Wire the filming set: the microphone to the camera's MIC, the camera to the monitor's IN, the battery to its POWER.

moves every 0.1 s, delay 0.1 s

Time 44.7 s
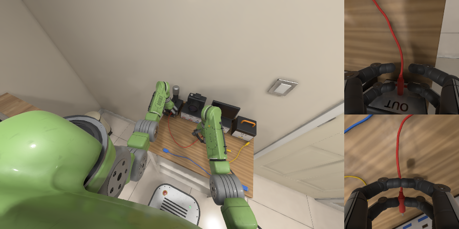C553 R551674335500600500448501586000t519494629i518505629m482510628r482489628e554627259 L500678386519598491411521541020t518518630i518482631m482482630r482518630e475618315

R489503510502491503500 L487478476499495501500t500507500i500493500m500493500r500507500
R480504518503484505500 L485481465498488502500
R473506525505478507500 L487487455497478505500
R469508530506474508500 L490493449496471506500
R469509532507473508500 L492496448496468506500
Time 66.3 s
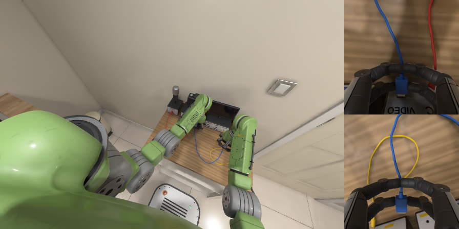C553 R586673321500600500430500572000t518494630i518504630m482515629r482483630e563628249 L547680362500600500409500541000t519507630i518496630m482484630r482516630e498621301

L502499504
L502499504i500537459
L502499506
L503499507
L503499508500500500500
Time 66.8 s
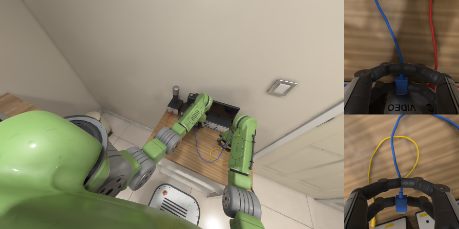C552 R586673321500600500430500572000t518494630i518504630m482515629r482483630e564628250 L548681364500600500409500541000t519507631i518496631m482485630r482516630e500619305

L503498508
L503498508
hold
hold
Rt501524477
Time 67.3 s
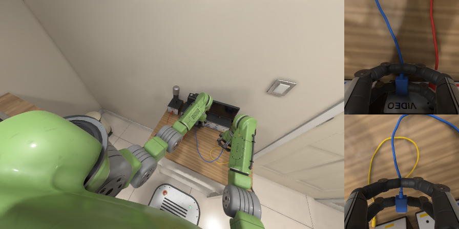C552 R586673322500600500430500572000t518494630i518504630m482515629r482483630e564628251 L549681366500600500408500540000t519507631i518496631m482485630r482517630e501618307

hold
Rt500524477m500463467
Rt499525478i500465462
Ri500465463 L503498507
L502498505
Ri500465461r500538465 L501498502
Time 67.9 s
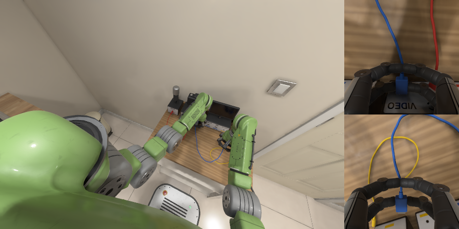C552 R586673322500600500430500572000t519494630i518504630m482515630r482483630e564628251 L549681366500600500408500540000t519507631i518496631m482485630r482517630e501619306

L500498500
Rt500524476 L500498498
L499498498
hold
Rm500463466
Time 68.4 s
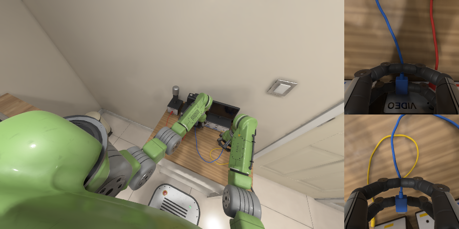C553 R586673321500600500430500572000t519494630i518504630m482515630r482483630e563628249 L548680364500600500408500540000t519507631i518496631m482485630r482516630e499619303

Rt500524476i500464460r500539465
L500499498
Rt500525476i500463460
Rt500525475i500463459m500462465r500539464 Li500536459r500462465
Lt500483484i500528473m500530476r500469476
Ri500462459 L499499498t500500496i500504492m500512492r500487492
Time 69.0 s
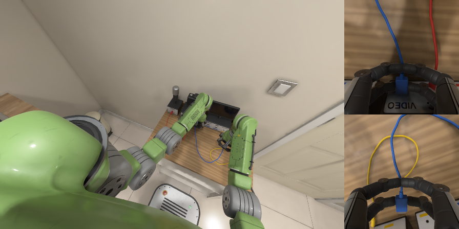C553 R586673321500600500430500572000t519494630i518505631m482515630r482483630e563628249 L548680364500600500409500541000t519507631i518496631m482485630r482516630e499619303

Rt499526474i500462458m500461464r500540463 Lt500513500i500484500m500495500r500503500
Lt500515500i500480499m500493500r500506500
Ri500461457m500461463r500541462 Lt500515502i500479501m500492501r500507501
Rt498526474m500460462 Lt500506501i500490501
Li500498501m500498500r500502500
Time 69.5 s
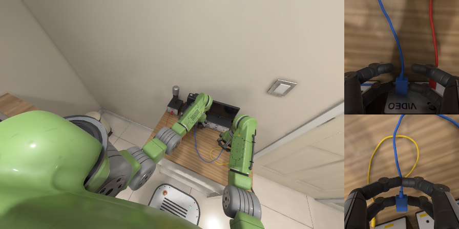C552 R586673321500600500430500572000t521495630i518505632m482515631r482484631e563628249 L548680364500600500409500541030t519523631i518477630m482478630r482522631e499619304

Ri500461456r500541461 Lt500498500
Rt496527473i500461455m500460461 Lm500501500r500499500
Rr500542460
hold
Rr500542459
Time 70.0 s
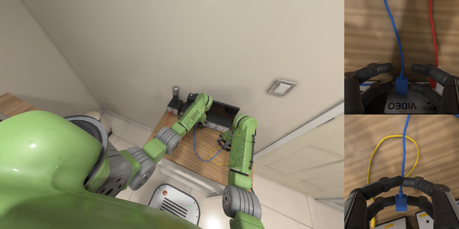C553 R586673321500600500430500572000t522496630i518506632m482514631r482483632e563628249 L548680364500600500409500541028t519522631i518478631m482478631r482522631e499619304

hold
L499497499
L497491495
R498500501500499500500 L495484491t500503500i500497500m500497500r500503500
R493503508500494500500 L493482487t500506500i500494500m500494500r500506500
R486508517500488500500 L492482486
R479512526500482500500 L488485487499499500500
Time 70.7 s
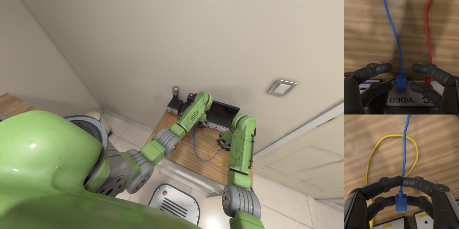C553 R585674322500600500428500569000t522496630i518506632m482514631r482483632e563628250 L546675361500600500409500541033t519525631i518475631m482476631r482524631e497620301

R476514531500478500500 L484488490i500499500
R479512530501480500500 L481490494500498500500
R485509526501485500500 L477491496500497500500
R495505521501492500500 L470489494500497501500
R503501517 L463487492500496501500
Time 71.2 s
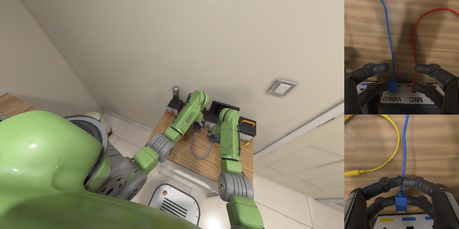C553 R574681338500600499409501541000t522496630i518506632m482514631r482483632e562626263 L536668356501600500407500537040t519528631i518472631m482472631r482528631e489621294

R505498510 L453484491500495501500
L445481491499494500500
L443480490499494500500
L446482491500494501500
L456486492500495501500
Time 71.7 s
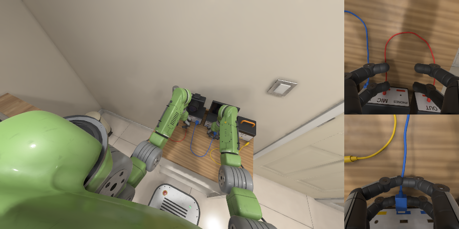C553 R576681342500600500409500540000t522496630i518505632m482514631r482483632e563625266 L510659351501600501404501528040t519528631i518472631m482472631r482528631e475619284

L468490494499496501500
L483494497
hold
R500500499
hold
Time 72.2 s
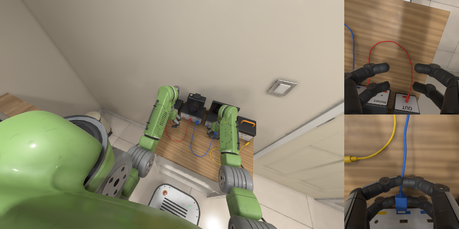C553 R576681342500600500409500540000t522496630i518505632m482514631r482483632e563625266 L499656350501600500403500524040t519528631i518472631m482472631r482528631e472617281

hold
hold
hold
R500497504e500501501 Le500493499
R501496508
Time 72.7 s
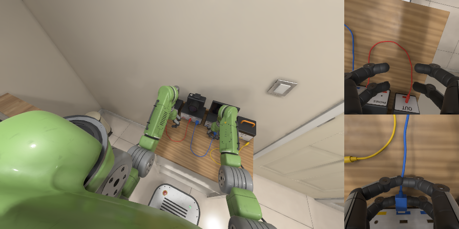C552 R576681342500600500409500540000t522496630i518505632m482514631r482483632e563625266 L499656350500600500403500524040t519528631i518472631m482472631r482528631e472617281

R502496509
R502498507
hold
R501499500
R500499499501500500500
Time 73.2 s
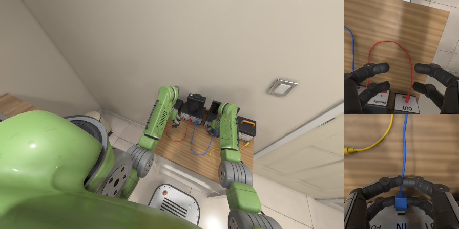C553 R576680346500600500409500540000t522496630i518505632m482514631r482483632e563624270 L499656350500600500403500524040t519528631i518472631m482472631r482528631e472615280

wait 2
R500499499
hold
R501499501
R502499503
R502499503
